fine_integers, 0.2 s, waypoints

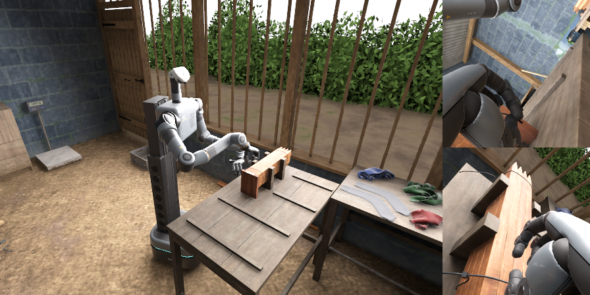R 581 -16 1007, 14 -5 -99, 59 81 4, 6, tips 17 30 107, 25 62 109, 6 44 75, -13 41 66. L 479 15 859, 32 -67 -67, 12 73 -67, 0, tips 14 -43 106, 24 -48 109, 6 -45 63, -14 -43 56. Base. Camera 873 -1435 1815, -30 85 -44, 94 34 0
58150,-1556,100692,9262,28478,-110,643,1724,3000,10727,2535,6231,10873,560,4355,7504,-1315,4073,6644,47922,1529,85928,-160,25935,-10389,0,1390,-4317,10629,2403,-4841,10911,560,-4505,6312,-1361,-4337,5613,0,0,0

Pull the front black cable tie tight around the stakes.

58141,-1566,100700,9262,28476,-112,678,1723,3058,10735,2510,6230,10849,560,4324,7472,-1326,4072,6655,47603,1659,85447,-154,25945,-10396,7,1793,-4805,10338,2311,-4097,10356,560,-4455,6344,-1339,-4276,5648,-4,0,-2
